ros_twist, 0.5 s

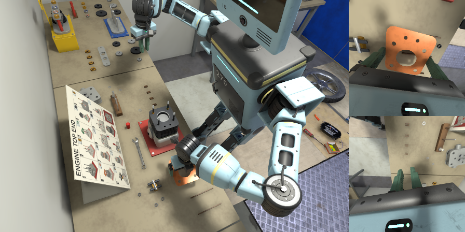R 396 -329 282, 0 1 -100, 96 27 0, 20. L 413 235 65, -5 1 -100, -100 6 5, 108. Base. Camera 653 505 920, -30 -51 -81, -91 39 8

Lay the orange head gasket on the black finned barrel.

right_twist: {linear: {x: 0.000, y: 0.000, z: 0.000}, angular: {x: 0.00, y: 0.00, z: 0.00}}
right_gripper: {position: 0.020}
left_twist: {linear: {x: -0.010, y: -0.040, z: 0.145}, angular: {x: -0.01, y: -0.01, z: -1.06}}
left_gripper: {position: 0.102}
cmd_vel: {linear: {x: 0.000, y: 0.000}, angular: {z: 0.000}}
